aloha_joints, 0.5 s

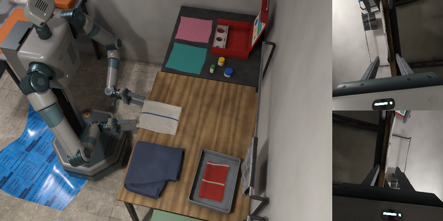R joints 36 30 -116 101 -73 -94 27, 493 -98 801, 97 21 14, -14 0 99, 60. L joints 17 32 -88 100 -85 -73 22, 495 81 800, 97 -21 13, 14 0 -99, 61. Torso joints 760. Base. Camera 920 -982 2436, -14 53 -84, 98 22 -2
[0.300, 0.551, -1.529, 1.744, -1.492, -1.275, 0.381, 0.47, 0.629, 0.526, -2.019, 1.758, -1.280, -1.632, 0.468, 0.47, 0.760, 0.000, 0.000, 0.000]

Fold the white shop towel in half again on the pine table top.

[0.302, 0.552, -1.527, 1.749, -1.486, -1.271, 0.376, 0.33, 0.633, 0.529, -2.017, 1.774, -1.268, -1.628, 0.458, 0.33, 0.760, 0.000, 0.000, 0.000]
